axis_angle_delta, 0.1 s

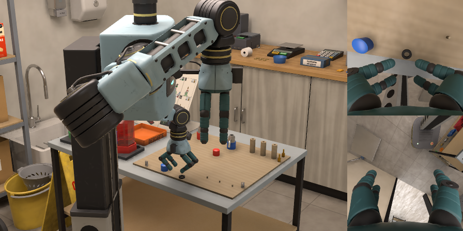R 241 -341 484, 0 0 -100, 0 100 0, 112, tips 19 -66 131, 19 66 131, -19 66 131, -19 -66 131. L 100 355 39, 0 0 -100, 91 -40 0, 33, tips 18 24 110, 19 -25 110, -19 -24 110, -19 25 110. Base. Camera 256 -1290 839, -10 94 -33, 99 10 -1

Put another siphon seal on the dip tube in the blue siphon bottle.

right position: 0.0 0.0 0.0; index: 0.0 0.0 0.0; middle: 0.0 0.0 0.0; ring: 0.0 0.0 0.0
left position: 0.2 -0.2 -1.5; rotation: 0.23 0.68 0.70 0.7; gripper: 3.3; thumb: 0.0 0.0 0.0; index: 0.0 0.0 0.0; middle: 0.0 0.0 0.0; ring: 0.0 0.0 0.0
base: 0.0 0.0 0.0
